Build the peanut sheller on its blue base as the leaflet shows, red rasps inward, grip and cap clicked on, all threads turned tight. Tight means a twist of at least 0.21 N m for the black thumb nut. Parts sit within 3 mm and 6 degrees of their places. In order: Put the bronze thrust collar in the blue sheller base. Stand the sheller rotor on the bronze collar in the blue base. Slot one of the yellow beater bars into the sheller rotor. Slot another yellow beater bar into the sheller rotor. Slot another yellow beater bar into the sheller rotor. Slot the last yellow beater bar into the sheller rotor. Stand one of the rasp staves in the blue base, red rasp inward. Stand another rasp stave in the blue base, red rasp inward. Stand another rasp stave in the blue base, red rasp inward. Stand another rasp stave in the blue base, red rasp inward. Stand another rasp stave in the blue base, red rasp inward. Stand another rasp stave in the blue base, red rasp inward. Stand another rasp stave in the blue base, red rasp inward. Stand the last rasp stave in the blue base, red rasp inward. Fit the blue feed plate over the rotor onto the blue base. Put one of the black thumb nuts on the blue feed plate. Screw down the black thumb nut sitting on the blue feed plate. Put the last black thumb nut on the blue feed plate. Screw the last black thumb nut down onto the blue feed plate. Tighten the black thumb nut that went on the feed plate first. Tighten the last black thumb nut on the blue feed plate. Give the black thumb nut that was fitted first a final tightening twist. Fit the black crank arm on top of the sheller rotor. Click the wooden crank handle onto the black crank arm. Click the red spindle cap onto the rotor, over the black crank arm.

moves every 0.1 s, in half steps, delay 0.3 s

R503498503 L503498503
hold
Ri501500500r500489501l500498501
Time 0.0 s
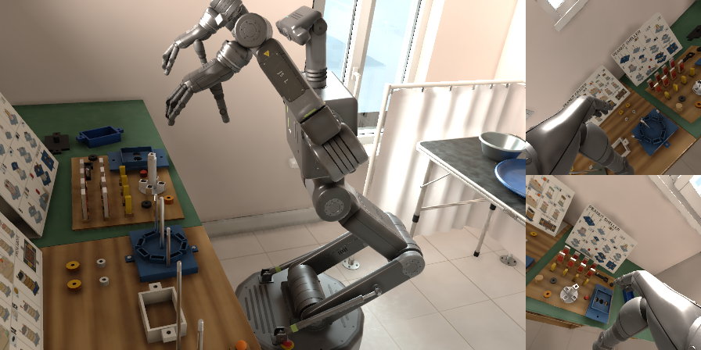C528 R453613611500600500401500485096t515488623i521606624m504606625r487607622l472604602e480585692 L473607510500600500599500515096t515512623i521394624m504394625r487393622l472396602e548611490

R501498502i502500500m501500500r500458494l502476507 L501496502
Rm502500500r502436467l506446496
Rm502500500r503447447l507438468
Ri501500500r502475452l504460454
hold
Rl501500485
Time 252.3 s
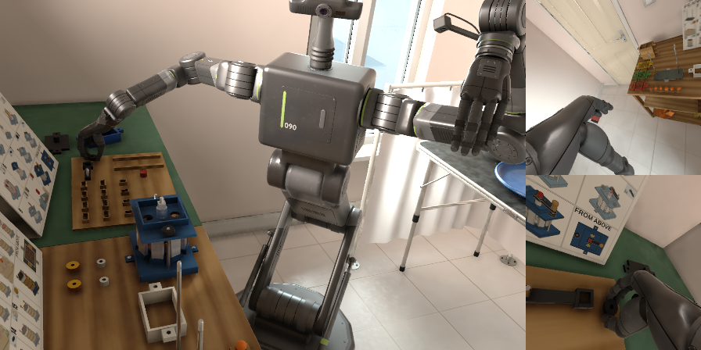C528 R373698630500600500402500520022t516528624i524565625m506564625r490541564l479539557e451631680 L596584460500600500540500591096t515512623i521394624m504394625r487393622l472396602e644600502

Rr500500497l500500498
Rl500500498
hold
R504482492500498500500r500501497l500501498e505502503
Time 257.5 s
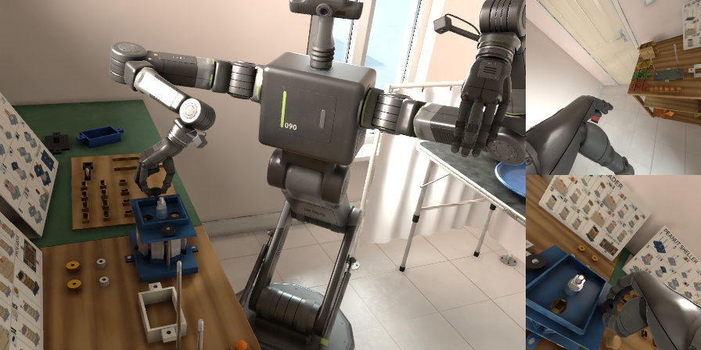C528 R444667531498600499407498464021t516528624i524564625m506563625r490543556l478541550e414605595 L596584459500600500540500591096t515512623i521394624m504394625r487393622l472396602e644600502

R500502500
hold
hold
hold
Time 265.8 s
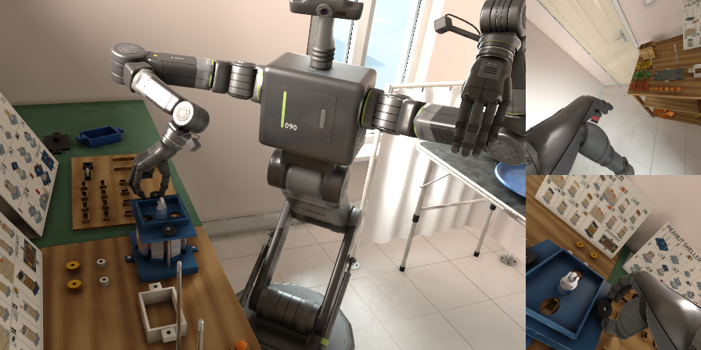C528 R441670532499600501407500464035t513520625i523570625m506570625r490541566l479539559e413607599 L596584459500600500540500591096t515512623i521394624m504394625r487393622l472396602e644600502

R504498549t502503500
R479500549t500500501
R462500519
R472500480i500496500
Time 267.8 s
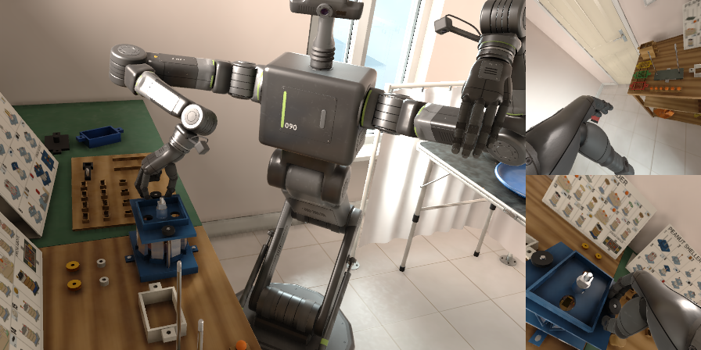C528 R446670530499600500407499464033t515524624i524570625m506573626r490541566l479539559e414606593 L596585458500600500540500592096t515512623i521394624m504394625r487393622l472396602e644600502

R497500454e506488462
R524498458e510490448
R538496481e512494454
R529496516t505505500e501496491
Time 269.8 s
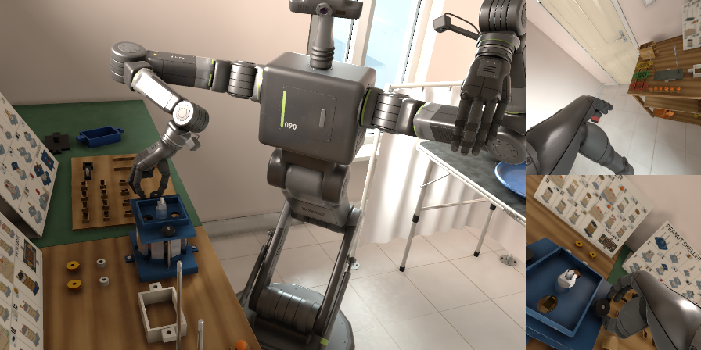C528 R441670532499600501407500464032t513523624i524570625m506570625r490541566l479539559e413607600 L595584460500600500540500591096t515512623i521394624m504394625r487393622l472396602e644600502

R504498549t503503500
R476500548t500501500
R462500519t499500500e490500546
R471500482e501494504
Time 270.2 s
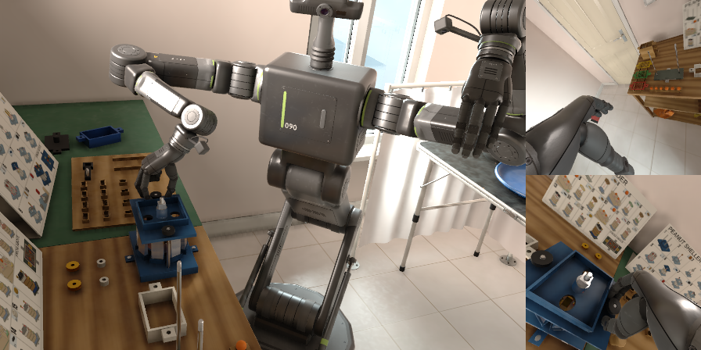C528 R446670530499600501407499464034t516524624i524571626m506573626r490541566l479539559e414606593 L596585458500600500540500592096t515512623i521394624m504394625r487393622l472396602e644600502

R497498454
R524498458
R538498481
R529498516t506505500
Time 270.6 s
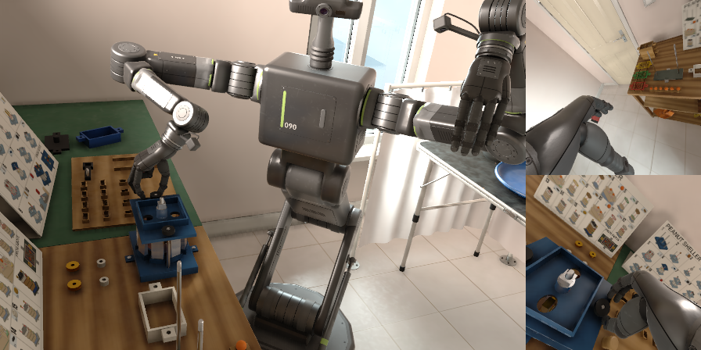C528 R441670532499600501407500464032t514523625i524570625m506570625r490541566l479539559e413607600 L595584459500600500540500591096t515512623i521394624m504394625r487393622l472396602e644600502

R504500549
R488500544t501501500
R487500504t499500500
R495498474
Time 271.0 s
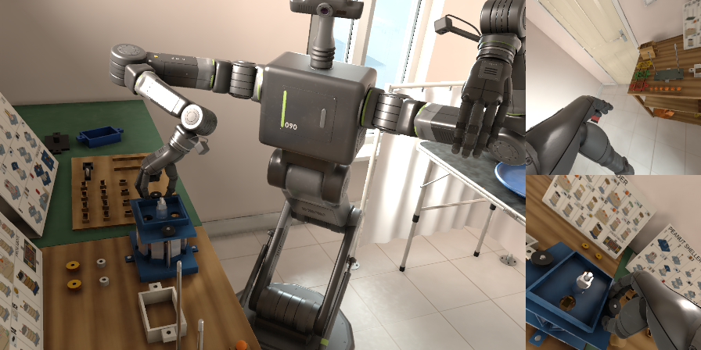C528 R446670530499600501407499464033t515524625i524570625m506573626r490541566l479539559e415606592 L596585458500600500540500592096t515512623i521394624m504394625r487393622l472396602e644600502

Ri499496500
R499498492i500499500
hold
Ri500501500
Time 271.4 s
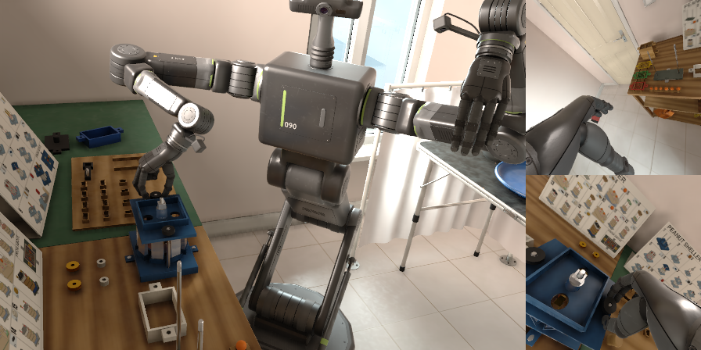C528 R444670531499600501407500464031t515524625i524570625m506570625r490541566l479539559e414607595 L596584459500600500540500592096t515512623i521394624m504394625r487393622l472396602e644599502

hold
hold
R483500512e494496525
R470500518
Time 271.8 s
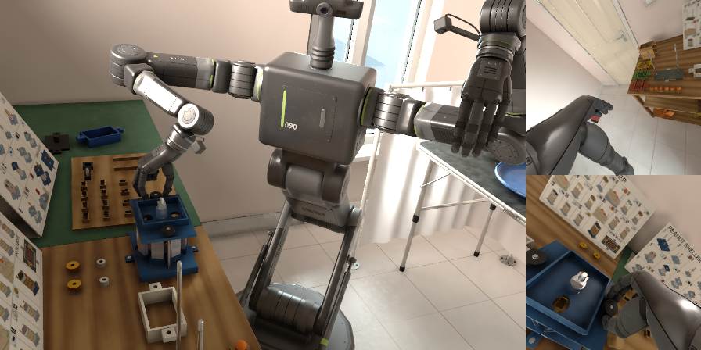C528 R444670530499600501407500464031t515524625i524569625m506570625r490541566l479539559e414607595 L596584459500600500540500591096t515512623i521394624m504394625r487393622l472396602e644600502

R484498497
R509498470
R529498473t501505499
R535498499t504506499
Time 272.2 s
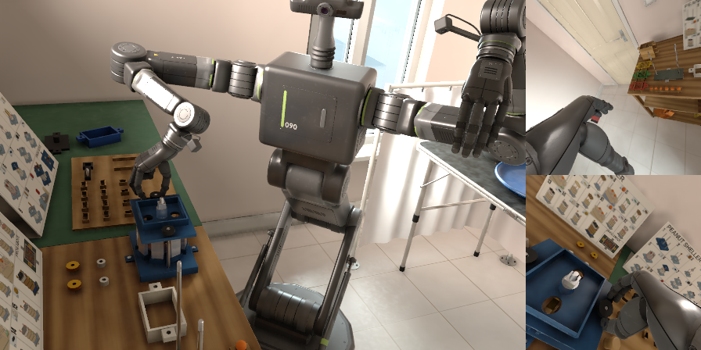C528 R441670532499600501407500464034t515521625i524569626m506570625r490541566l479539559e413606599 L596584459500600500540500591096t515512623i521394624m504394625r487393622l472396602e644600502

R518500534t504506499
R491500554t501501500
R468500536t500499500
R462500500e494496527
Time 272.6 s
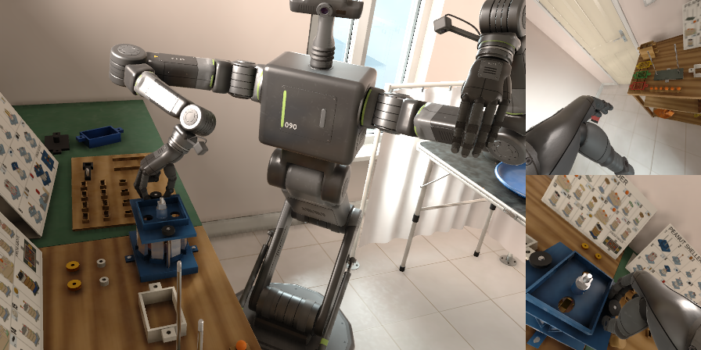C528 R446670529499600501407499464032t515524624i524569626m506572626r490541566l479539559e414606592 L596585459500600500540500591096t515512623i521394624m504394625r487393622l472396602e644600502

R481498464
R511500452
R534498469
R537498498t507504501
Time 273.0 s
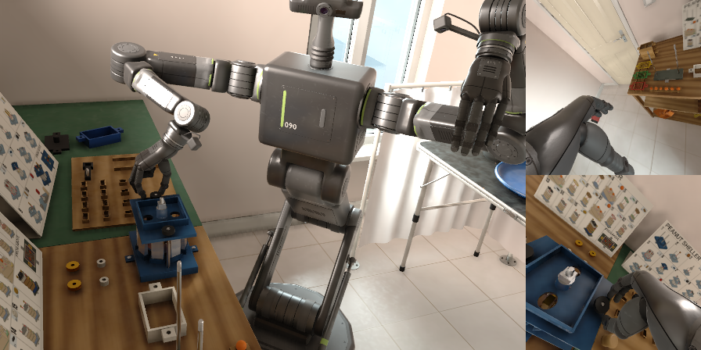C528 R440670533499600500407500464031t515524624i524570626m506570625r490541566l479539559e413607600 L596584459500600500540500591096t515512623i521394624m504394625r487393622l472396602e644600502

R516498535t505505500
R489500554t501501500
R468500536
R462500500
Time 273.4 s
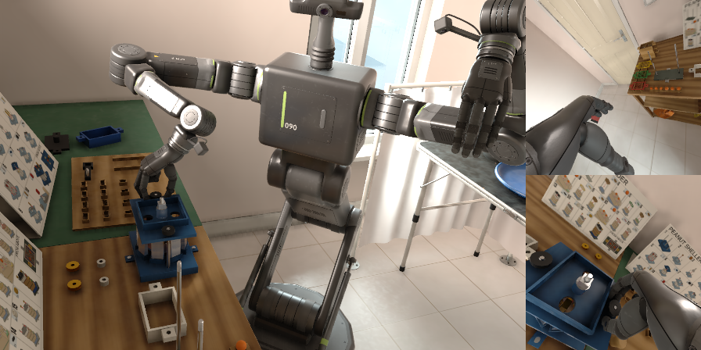C528 R446670529499600501407499464033t515523625i524570626m506573626r490541566l479539559e415606592 L596585458500600500540500592096t515512623i521394624m504394625r487393622l472396602e644600502

R482498466t499500500
R511500452e507488453
R534498469e512488447
R537498498t507504500e508492468
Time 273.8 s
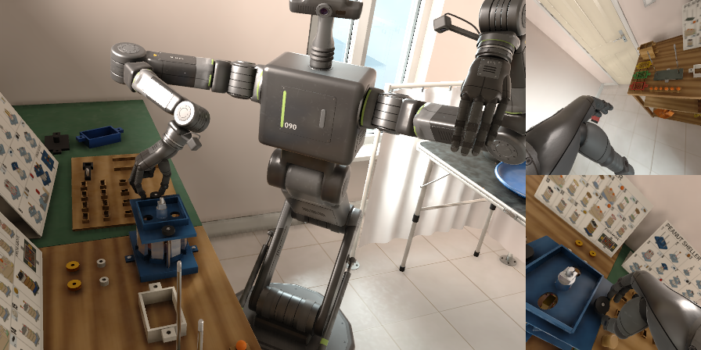C528 R440670533499600500407500464031t516524624i524570626m506570625r490541566l479539559e413607600 L596584459500600500540500591096t515512623i521394624m504394625r487393622l472396602e644600502

R516500535t505505500
R489498554t501501500
R468500536
R463500502
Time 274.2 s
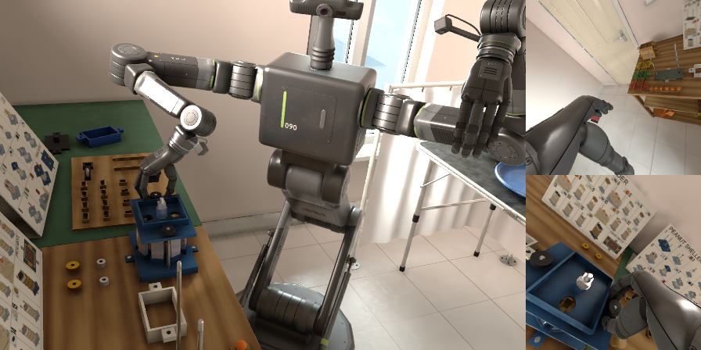C528 R446670529499600501407499464033t515523624i524570626m506573626r490541566l479539559e415606592 L596585458500600500540500592096t515512623i521394624m504394625r487393622l472396602e644600502

R481500464
R509500453
R534498469
R539498497t507504500e506492468
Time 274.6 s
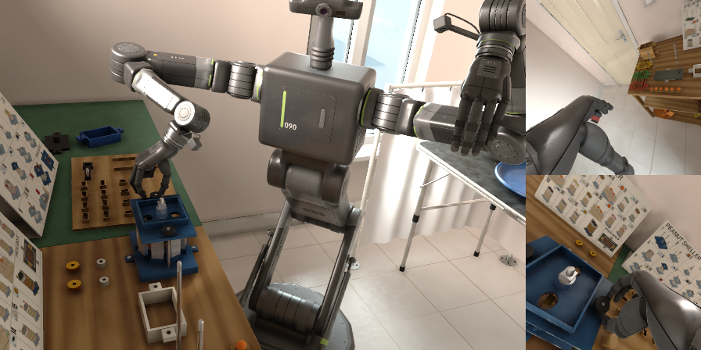C528 R441670533499600500407500464031t515524624i524570626m506570625r490541566l479539559e413607600 L596584459500600500540500591096t515512623i521394624m504394625r487393622l472396602e644600502

R516500535t505505500e496496514 Le503496503
R489500554t501501500e488504553
R468500536e486504558
R463500502
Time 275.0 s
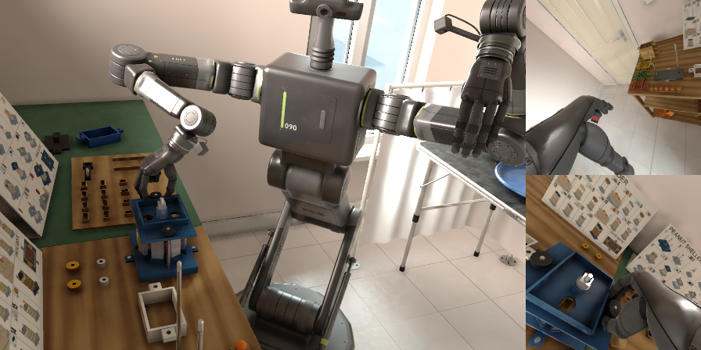C528 R446670529499600501407499464033t515523624i523570626m506573626r490541566l479539559e415606592 L596585458500600500540500591096t515512623i521394624m504394625r487393622l472396602e644600502

R482500466
R509500453500500500500t499500500
R531498468
R537498498t507503500
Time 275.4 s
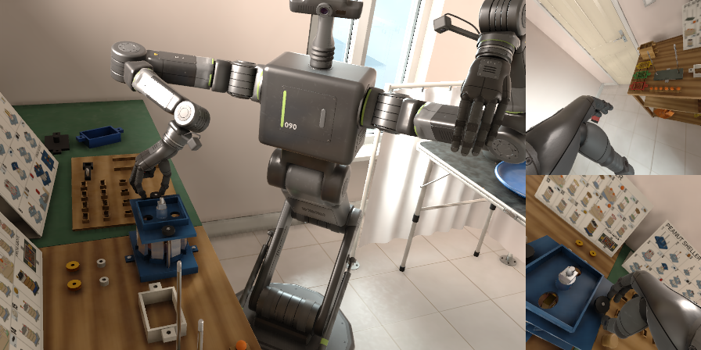C528 R441670533499600500407500464031t516524625i524570626m506570625r490541566l479539559e413606600 L596584460500600500540500591096t515512623i521394624m504394625r487393622l472396602e645599502

R518500534t506505500
R493500553t502502500
R486500526t500501500
R491500486e501494491
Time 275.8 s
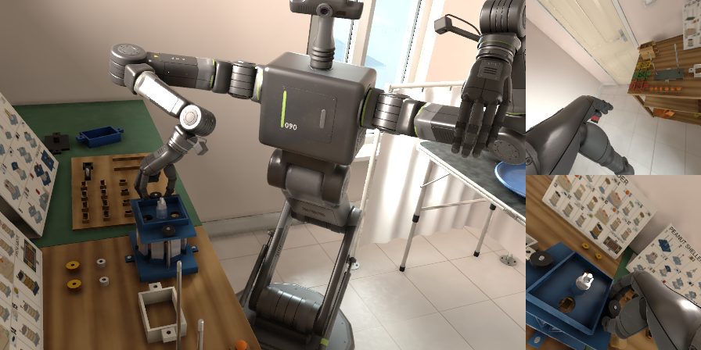C528 R446670529499600500407499464033t515523625i523570626m506572626r490541566l479539559e414606593 L596585458500600500540500591096t515512623i521394624m504394625r487393622l472396602e644599502

R499500471t498499500i499496499
hold
hold
Ri500501500
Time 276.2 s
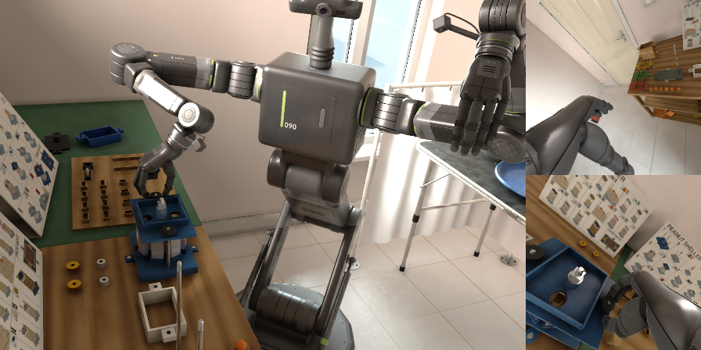C528 R444670532500600500407500463031t515524625i524570626m506570625r490541566l479539559e414606596 L595584459500600500540500591096t515512623i521394624m504394625r487393622l472396602e644599502

Rt501499500
Rt501497500i501503500m500502500
hold
Rt501496500
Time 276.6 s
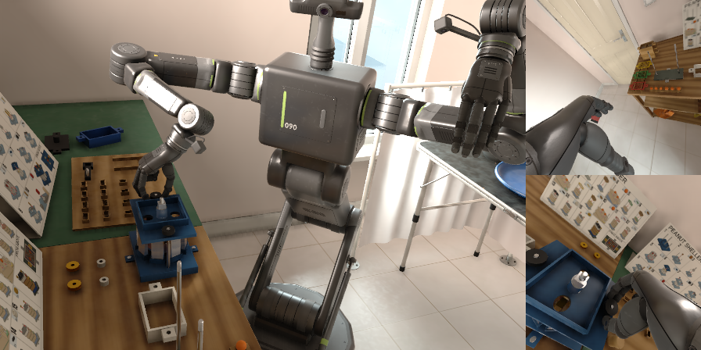C528 R444670530500600501407500464031t514524624i523569625m506570625r490541566l479539559e414606595 L596584459500600500540500591096t515512623i521394624m504394625r487393622l472396602e644599502

hold
R498498501500488500500
R498498501500468500500
R499498503500464500500t500505500i500496500m500495500
R499498503500478500500
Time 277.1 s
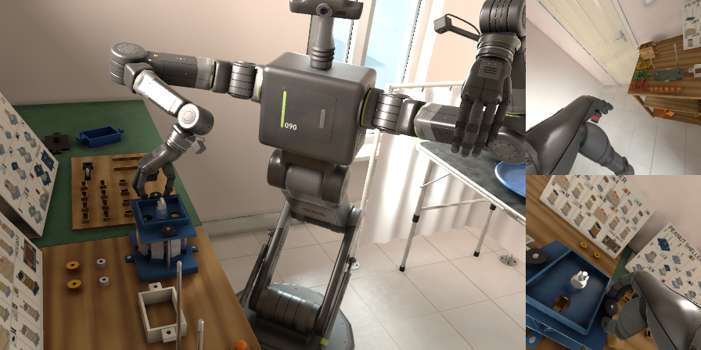C528 R444671530500600501407500464036t515521624i524572625m506572625r490541566l479539559e414606595 L596584459500600500540500591096t515512623i521394624m504394625r487393622l472396602e644599502

R501498502t500505500i500496500m500495500
Rt500505500i500496500m500495500
Ri500496500m500495500
Rt500504500i500496500m500497500
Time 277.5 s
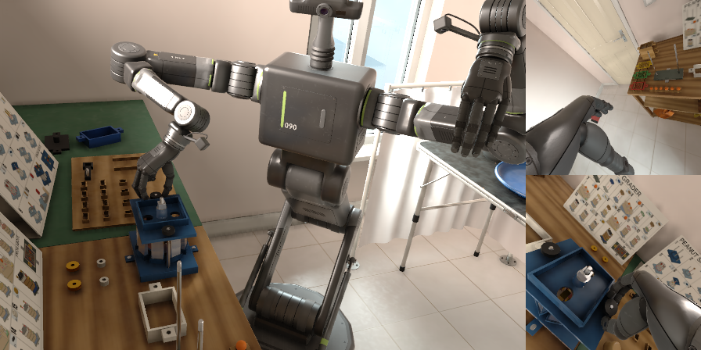C528 R444670531500600501415500447030t515523624i524569625m506568626r490541566l479539559e413607601 L596584459500600500540500591096t515512623i521394624m504394625r487393622l472396602e644599502

Rt500499500i499495500m500500499
Rt500508498i499498499m500495498
Rt502521494i498492498m500489496r500500497l500500498
Rt502526491i498490496m499487495
R501500502500514500500t502524492l501500497
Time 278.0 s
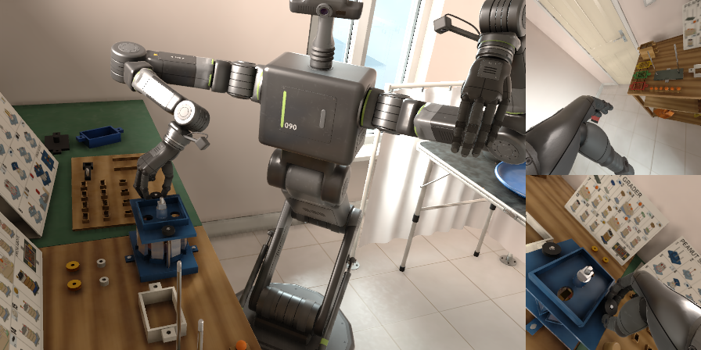C528 R444670530499600501416500446025t515526625i524565626m506565626r490541566l479539559e413607601 L596584459500600500540500591096t515512623i521394624m504394625r487393622l472396602e644599502

R498500501500542500500t502524492i499489497m499487495r500500497
R498498501500564500500l501500498e514490434
R498498501500572500500t502524492r500500497l500500498
R500500500500574500500t503528490i497488496m500486494r500500497l500500498e521484432
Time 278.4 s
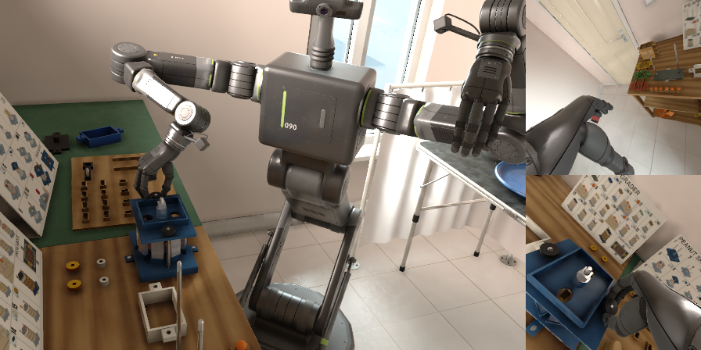C528 R444671530500600501412500452021t515528624i524565625m505564625r490540563l479539557e413607600 L596584459500600500540500591096t515512623i521394624m504394625r487393622l472396602e644599502

R500500500500574500500t504530489i497487496l500500498e526470434
R498498501501558502500t505532487i497485495m500484493r499500497l500501498e524462452 Le503498503
R499498503501530502500t505533486i497485494l500501498 Le497502497
Rr499501498l500501498
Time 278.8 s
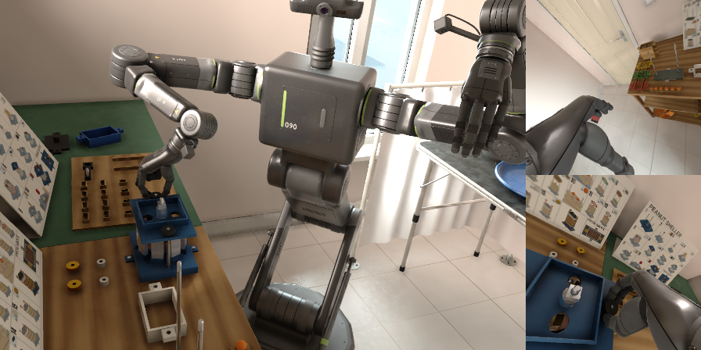C528 R444671530500600500400500500020t514528624i524564625m505563625r491540560l479540554e416605587 L596585459500600500540500591096t515512623i521394624m504394625r487393622l472396602e645599503

hold
hold
Rt504525491i498488496m500487494l500501499
Rt501509498i499496499m500496499l500501500
